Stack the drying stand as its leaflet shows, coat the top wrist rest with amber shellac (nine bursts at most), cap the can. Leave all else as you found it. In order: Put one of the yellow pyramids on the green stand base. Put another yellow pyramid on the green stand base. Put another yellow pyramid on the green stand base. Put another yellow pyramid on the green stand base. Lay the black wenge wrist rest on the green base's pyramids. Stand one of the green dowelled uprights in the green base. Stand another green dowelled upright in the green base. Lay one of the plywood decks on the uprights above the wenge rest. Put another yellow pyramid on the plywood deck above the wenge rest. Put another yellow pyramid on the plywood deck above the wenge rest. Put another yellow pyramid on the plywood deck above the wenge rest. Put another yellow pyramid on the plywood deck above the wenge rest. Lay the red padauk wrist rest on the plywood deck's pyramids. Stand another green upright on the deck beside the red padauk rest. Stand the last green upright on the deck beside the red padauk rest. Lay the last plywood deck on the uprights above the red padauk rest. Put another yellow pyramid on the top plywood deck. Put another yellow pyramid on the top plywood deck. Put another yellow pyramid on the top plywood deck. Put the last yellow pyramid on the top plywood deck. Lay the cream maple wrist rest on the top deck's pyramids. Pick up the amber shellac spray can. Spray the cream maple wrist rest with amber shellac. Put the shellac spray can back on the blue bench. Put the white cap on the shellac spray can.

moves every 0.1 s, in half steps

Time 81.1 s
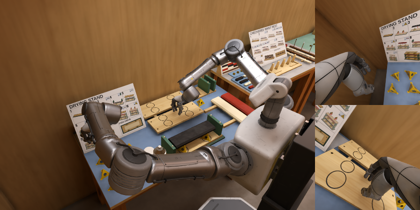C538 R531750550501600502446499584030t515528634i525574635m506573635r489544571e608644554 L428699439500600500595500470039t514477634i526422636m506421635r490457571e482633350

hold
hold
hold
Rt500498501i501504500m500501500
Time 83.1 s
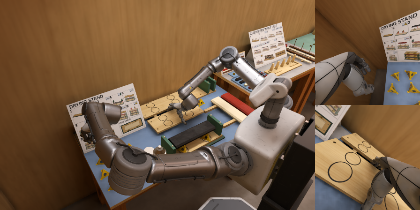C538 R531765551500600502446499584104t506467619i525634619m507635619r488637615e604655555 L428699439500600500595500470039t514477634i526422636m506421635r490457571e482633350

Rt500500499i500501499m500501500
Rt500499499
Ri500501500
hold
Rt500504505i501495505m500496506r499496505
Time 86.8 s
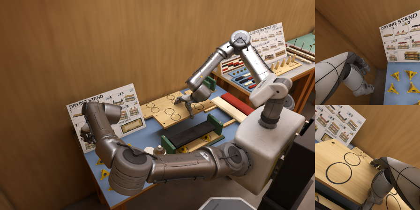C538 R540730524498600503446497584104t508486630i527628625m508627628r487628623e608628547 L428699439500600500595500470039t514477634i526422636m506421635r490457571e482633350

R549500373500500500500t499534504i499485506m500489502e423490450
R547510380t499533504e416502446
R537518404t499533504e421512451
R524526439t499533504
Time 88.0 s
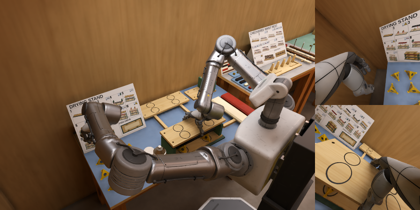C538 R550735496498600502447497585104t508487630i527629625m508627627r488628622e587630535 L428699439500600500595500470039t514477634i526422636m506421635r490457571e482633350

R503510500t500535504
R503512500t500536504
R503512500t500536504
R503514500t500535504
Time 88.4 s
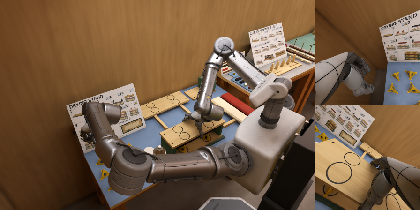C538 R550739496498600502447497585104t509487630i527629625m508628627r488629622e585633535 L428699439500600500595500470039t514477634i526422636m506421635r490457571e482633350

R503514500t500535504
R503510500t500535504i499486506
Rt500535504
Rt500536504
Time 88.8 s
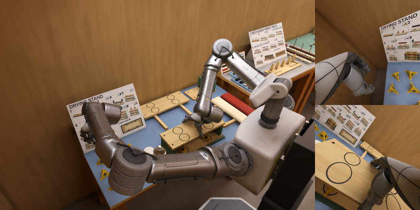C538 R550741496498600502447497585104t509487630i527630625m508628627r488629622e584635535 L428699439500600500595500470039t514477634i526422636m506421635r490457571e482633350

Rt500537504
Rt500537504
R503496500t500536504
Rt500536504
Rt500536504
Rt500536504i499487506
R503500500t500521504i499492504m500493502r500498501 L507502504500502500500
Rt500503501i500498501m500499501r500499500 L514514517501508501500
Rt500499500i500499500m500500499r500500499 L524532536501518504500
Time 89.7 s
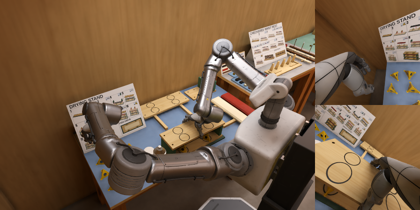C538 R550741496498600502447497585104t508486630i527631624m508629627r488629622e584635535 L429701441500600500595500468039t514477634i526422636m506421635r490457571e481633351

Rt500499499i500500499m500500499r500501499 L535554555501528507500
R503492500i500501499m500501498 L545570571503534509500
R503474497t500501500i500501499m500501499r500502499 L552580581503540511500
R508456503500502500500t500497499i500504497m500504497r500504497 L556584585503542511500e471504579
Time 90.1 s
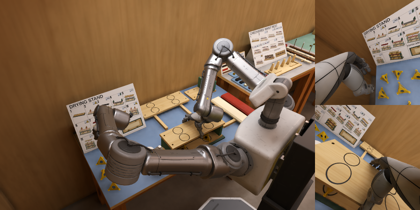C538 R550739496498600502447497585104t508485629i527632623m508630625r488630621e585634535 L437715454494600501584506447039t514477634i526422636m506421635r490457571e477634360

R524446519500508500500t498486495i499505495m499507494r500507494 L556588588503544511500
R545450543500518500500t498484491i498507493m499508492r501507493 L556588588504544510500
R573464568499532501500t499487491m499505494r501506494 L556588588504544510500
R593480588499542499500t499492493i499501498m499501498r501502497e603486553 L555584587504542510500
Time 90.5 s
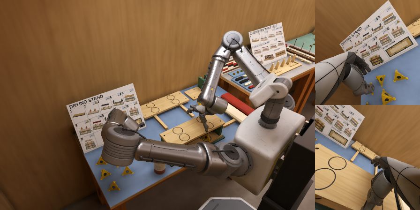C538 R559729504497600502458497591104t508479627i526639616m507638618r488638613e598626540 L447733472488599506563512424039t514477634i526422636m506421635r490457571e471637377

R604490597499546499500i499498501m499498501r501500500e616494555 L552580581504540510500
R605494598499546499500i500497502r500498502e627500549 L545568568503534509500
R605496598501546499500i500498502r500498502e634506545 L532550550504526507500
R605496598501546499500t500500499e644510535 L521530533504516504500
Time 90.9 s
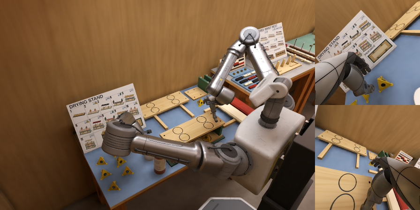C538 R579728524498600501489499599104t506466619i525636618m507636619r489638614e625626551 L456747487484598510542516411039t514477634i526422636m506421635r490457571e467646392

R607496597500546497500e653514524 L510514513503508503500
R605496598500546497500e654520511 L504500504
R605496598500548497500e651524500
R604496600501548499500e643530488
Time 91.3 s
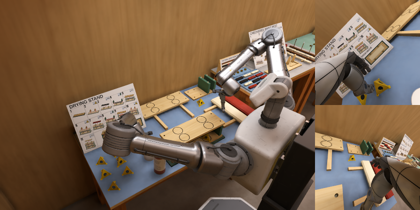C538 R601727544499600500522500598104t506466618i525636618m506636619r489637614e658629553 L457749489483598512539517410039t514477634i526422636m506421635r490457571e467648393

R604496600501546499500e632534477
R603498598501546499500e622538473
R604498597500546497500e609548471
R604502597501546496500
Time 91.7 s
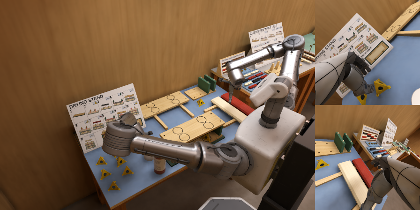C538 R622727564499600499552501585104t506466618i525636618m506636619r489637614e686637547 L457749489483598512539518410039t514477634i526422636m506421635r490457571e467648393

R597508593503542497500
R583516578503536497500
R559522554501526499500
R534520531501516499500 L500500497
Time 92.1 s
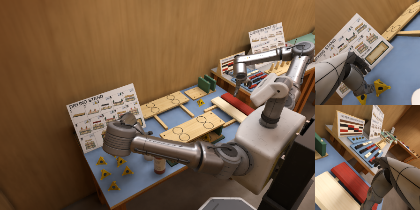C538 R639730580499600499572501570104t506466618i525636618m506636619r489637614e696643543 L457749489483598512539517410039t514477634i526422636m506421635r490457571e467648393

R514512511
R504502501
hold
hold
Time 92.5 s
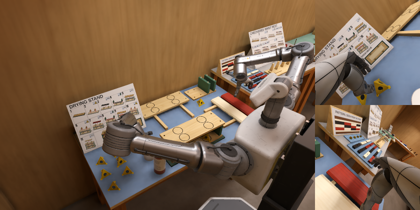C538 R640732582500600500574500567104t506466618i525636618m506636619r489637614e696644543 L457749489483598512539517410039t514477634i526422636m506421635r490457571e467649393

hold
hold
R499498499 L499498496
hold
L499498496
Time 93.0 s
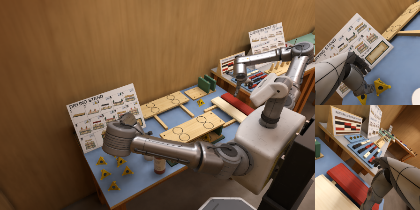C538 R640732582500600500574500567104t506466618i525636618m506636619r489637614e696644543 L457749489483598512539517410039t514477634i526422636m506421635r490457571e467648393

hold
hold
L500516497
L500534497
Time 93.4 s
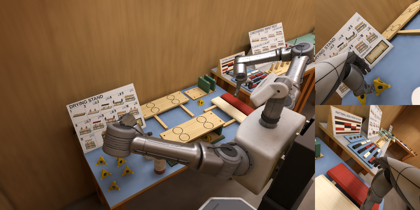C538 R640732582500600500574500567104t506466618i525636618m506636619r489637614e696644543 L457751488484598512539517410039t514477634i526422636m506421635r490457571e466649393

L500552497
L501560499
L501556499
L500540497
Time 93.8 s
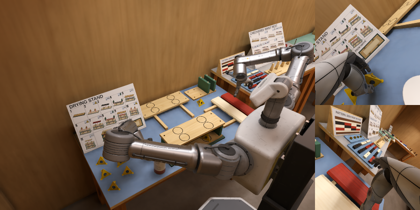C538 R640732582500600500574500567104t506466618i525636618m506636619r489637614e696644543 L457763488484598511539517410039t514477634i526422636m506421635r490457571e464659395

L500520497
hold
L501498499
hold
R500498497 Lt500497500i500503500m500501500
Lt501494500i500507500m500505500
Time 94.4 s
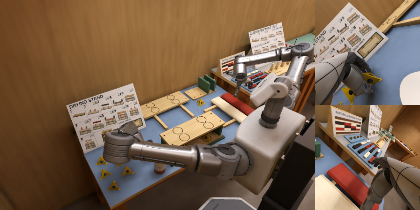C538 R640732582500600500574500567104t506466618i525636618m506636619r489637614e696644543 L457765488483598512539517410038t514476634i526422636m506421635r490457571e464661395

Lt502491500m500508500
Lt501495500i500507499m500510500
Lt501496500i500506499m500504500
Lt500501500i500502500m500504500
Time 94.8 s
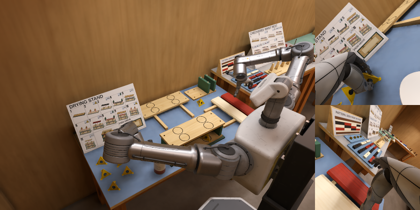C538 R640732582500600500574500567104t506466618i525636618m506636619r489637614e696644543 L457764488483598512539517410023t515470634i526430635m506430635r490457571e464661395

Lt500496499m500500499
Lt500494498i499501499r500500497
Lt501493498i499503499m500501499
Lt500495499m500503500r500500497
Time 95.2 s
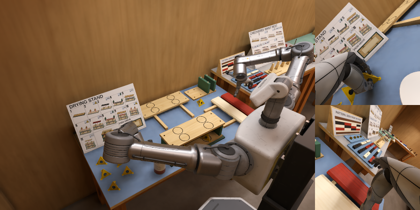C538 R640732582500600500574500567104t506466618i525636618m506636619r489637614e696644543 L457765488483598512539517410021t516468634i525430635m506430635r490457568e464661395

L501496499r500500497
L501482499t500496499r500499497
L501460499t500495499
L506430500e511442500
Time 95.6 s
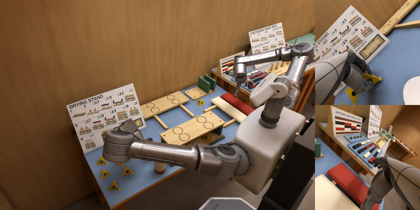C538 R640732582500600500574500567104t506466618i525636618m506636619r489637614e696644543 L457759488483598512539518410021t515468634i525430635m506431635r490456565e464658394

L516408502
L534392506499498499500
L555388513499496499500
L582400520
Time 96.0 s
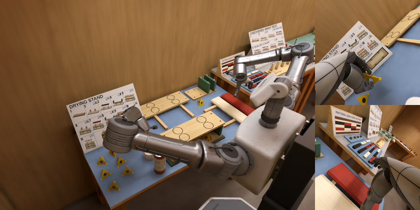C538 R640732582500600500574500567104t506466618i525636618m506636619r489637614e696644543 L465738491483598512541518410021t515468634i525430635m506431635r490456565e468643393

L603420525500496500500e522448537
L620446530500496500500
L628468533497494500500
L633484535497494500500
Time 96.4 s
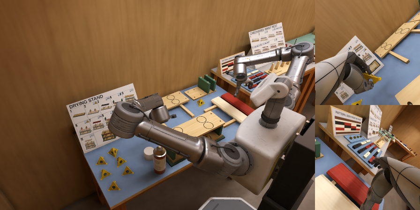C538 R640732582500600500574500567104t506466618i525636618m506636619r489637614e696644543 L490728497483598511544517412021t515468634i525430635m506431635r490456565e472635403

L634490533500494500500e532490615
L633494532500496500500t500495499e542490619
L633492532500496500500t500496499e553492622
L631492533500496500500t500496499e563496623
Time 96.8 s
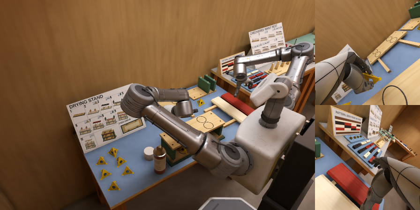C538 R640732582500600500574500567104t506466618i525636618m506636619r489637614e696644543 L517727504483598510547517413021t515468634i525431635m506431635r490456565e481633427

L631492533500494500500t499495499e573500622
L631494533t499495499e583502618
L633496532500496500500t499495499e591506610
L630498532500496500500t499495499m500502499e598510602
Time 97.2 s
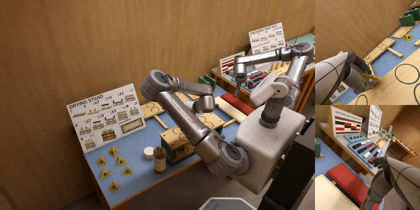C538 R640732582500600500574500567104t506466618i525636618m506636619r489637614e696644543 L544726511482598509550517415021t515468634i525431635m506431635r490456565e498633451

L626502531500496500500t499495499
L606510525501496499500t499495499
L579518517t499495499i500502500
L544524507t499495499
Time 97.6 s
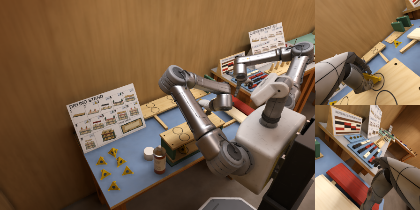C538 R640732582500600500574500567104t506466618i525636618m506636619r489637614e696644543 L564729516482598509552517417021t515468634i526430636m506431635r490456565e516636467

L516524502t499495499
L501516499t499495499i500503499m500503499
L500504497500500500500t499495499i500504499
Lt499495499
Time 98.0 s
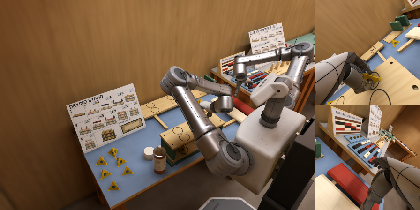C538 R640732582500600500574500567104t506466618i525636618m506636619r489637614e696643543 L565731516482598509552517417020t516468634i526431636m506431635r490456565e518639469

Lt499495499
Lt499496499i499502499m500502499
Lt500499500i500501500m500501500
Lt500501500i500499500m500499500
hold
Lt500501500i500499500m500499500
Lt500501500i500498500m500498500
Lt499503500i500496500m500496500
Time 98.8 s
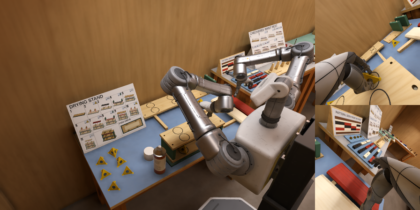C538 R640732582500600500574500567104t506466618i525636618m506636619r489637614e696644543 L565731516482598509552517417023t515470634i527429636m506430635r490456565e518639469

Lt499506500i499492500m500492500r500500502
Lt499507500m500492500r500501504
Lm501495500r500501505
hold
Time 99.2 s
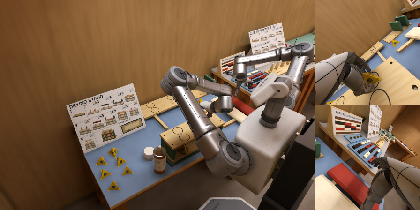C538 R640732582500600500574500567104t506466618i525636618m506636619r489637614e696644543 L565731516482598509552517417038t514476634i526422636m506421635r490457569e518639469

Lr500500502
L500494497
L500478497r500500501
L497456497500498500500
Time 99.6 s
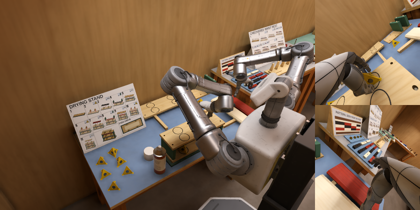C538 R640732582500600500574500567104t506466618i525636618m506636619r489637614e696644543 L565730516482598509552517417039t514477634i526421636m507421635r490457571e518638468

L493440493500496500500
L483438486500492500500
L449456466500476500500
L414480444500460500500
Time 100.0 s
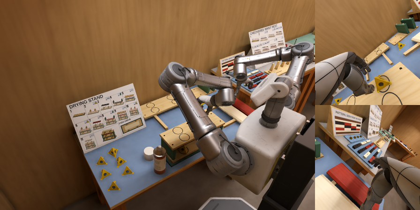C538 R640732582500600500574500567104t506466618i525636618m506636619r489637614e696644543 L561719513481598508559517421039t514477634i526421636m507421635r490457571e515631463

L390500429500450500500
L380510421500444500500
L377514421499442501500
L380516421499442501500
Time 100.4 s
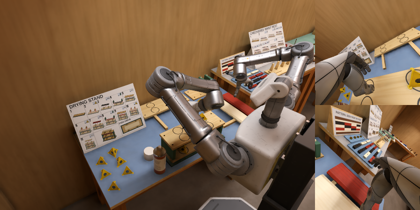C538 R640732582500600500574500567104t506466618i525636618m506636619r489637614e696644543 L537720499481598501584517448039t514477634i526421636m507421635r490457571e502631453

L380520421499442501500
L379520420499442501500e451496442
L376520420497442503500e457488436
L377516421497442503500e450502429
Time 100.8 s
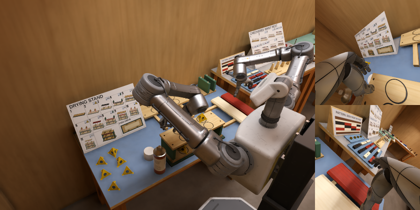C538 R640732582500600500574500567104t506466618i525636618m506636619r489637614e696644543 L512724483482598493597517485040t514477634i526421636m507421635r490457571e490631440

L377518421499442501500e441520423
L376520420499444501500e443522419
L375522419499442501500e448528419
L378524419499442501500e455530421
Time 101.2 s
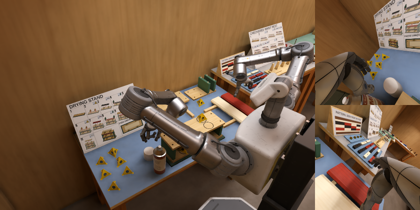C538 R640732582500600500574500567104t506466618i525636618m506636619r489637614e696644543 L487728467487598486595517525040t514477634i526421636m507421635r490457571e478635423

L380532421499444501500e461534426
L385544426499448501500e466540438
L400562436500454503500
L420576447500464503500
